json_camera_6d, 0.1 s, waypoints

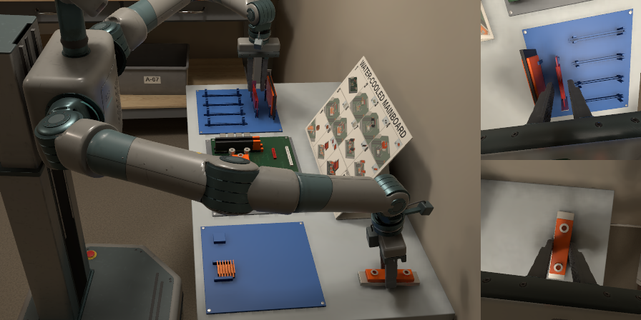R 349 272 1289, 17 77 61, 3 62 -79, 34. L 52 -243 1809, -4 79 62, -100 2 -9, 30. Base. Camera 1863, 4 -79 -61
{"right": {"position": [0.349, 0.272, 1.289], "rotation": [0.985, -0.154, -0.084, 0.030, 0.618, -0.786], "gripper": 0.034}, "left": {"position": [0.052, -0.243, 1.809], "rotation": [0.083, 0.617, -0.782, -0.996, 0.022, -0.088], "gripper": 0.030}, "base": [0.000, 0.000, 0.000]}

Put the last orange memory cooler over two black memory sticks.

{"right": {"position": [0.349, 0.235, 1.263], "rotation": [0.985, -0.155, -0.080, 0.032, 0.616, -0.787], "gripper": 0.024}, "left": {"position": [0.052, -0.243, 1.809], "rotation": [0.083, 0.617, -0.783, -0.996, 0.022, -0.088], "gripper": 0.030}, "base": [0.000, 0.000, 0.001]}
